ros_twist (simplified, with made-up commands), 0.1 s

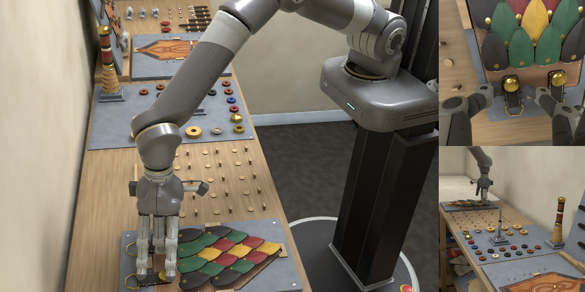R 699 197 52, 1 4 -100, 38 92 4, 35, tips 0 -30 176, 30 125 156, 0 28 178, -30 118 163. Base. Camera 864 953 861, -30 -75 -59, -93 36 2

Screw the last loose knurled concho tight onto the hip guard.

twist: {linear: {x: 0.000, y: 0.000, z: 0.000}, angular: {x: 0.00, y: 0.00, z: 0.00}}
gripper: {position: 0.036}
thumb: {thumb_x: 0.000, thumb_y: 0.000, thumb_z: 0.000}
index: {index_x: 0.000, index_y: 0.000, index_z: 0.000}
middle: {middle_x: 0.000, middle_y: 0.000, middle_z: 0.000}
ring: {ring_x: 0.000, ring_y: 0.000, ring_z: 0.000}
cmd_vel: {linear: {x: 0.000, y: 0.000}, angular: {z: 0.00}}
